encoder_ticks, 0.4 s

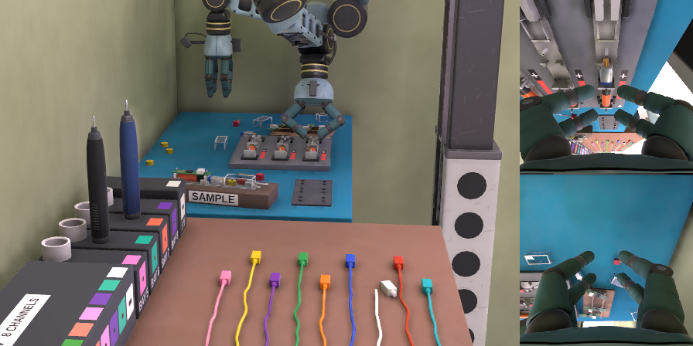R joints 8 2 3 94 1 -103 87, 441 -267 98, 0 -1 -100, 0 -100 1, 31, tips 18 -24 131, 19 24 131, -19 24 131, -19 -23 131. L joints 53 -9 -119 83 -120 89 -73, 210 -19 40, 1 37 -93, -100 1 0, 24, tips 19 20 109, 19 -20 109, -19 -19 109, -19 18 109. Torso joints 905. Base. Camera 159 1763 526, 9 -95 -30, -100 -9 0
2144,2069,2087,3122,2059,879,3034,31,18,-24,131,19,24,131,-19,24,131,-19,-23,131,2649,1947,698,2992,679,3060,1214,24,19,20,109,19,-20,109,-19,-19,109,-19,18,109,905,0,0,2048

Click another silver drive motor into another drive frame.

2143,2069,2087,3120,2059,881,3034,31,18,-24,131,19,24,131,-19,23,131,-19,-23,131,2649,1944,699,2990,682,3063,1214,22,19,20,109,19,-19,109,-19,-19,109,-19,18,109,905,0,0,2048
